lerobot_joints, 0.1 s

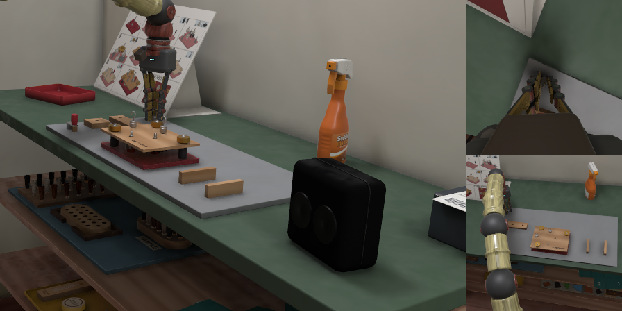R joints -29 52 13 44 0 71 -7, 732 396 32, -1 -1 -100, 60 -80 1, 15. Torso joints 295. Base. Camera 67 -1362 435, 44 86 -26, 89 -44 7
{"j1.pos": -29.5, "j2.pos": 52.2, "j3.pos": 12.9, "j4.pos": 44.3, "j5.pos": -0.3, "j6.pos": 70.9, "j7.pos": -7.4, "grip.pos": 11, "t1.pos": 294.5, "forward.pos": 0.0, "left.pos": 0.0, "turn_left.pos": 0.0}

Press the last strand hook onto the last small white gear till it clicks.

{"j1.pos": -29.4, "j2.pos": 52.3, "j3.pos": 12.9, "j4.pos": 44.2, "j5.pos": -0.3, "j6.pos": 70.9, "j7.pos": -7.4, "grip.pos": 0, "t1.pos": 294.4, "forward.pos": 0.2, "left.pos": 0.0, "turn_left.pos": 0.0}
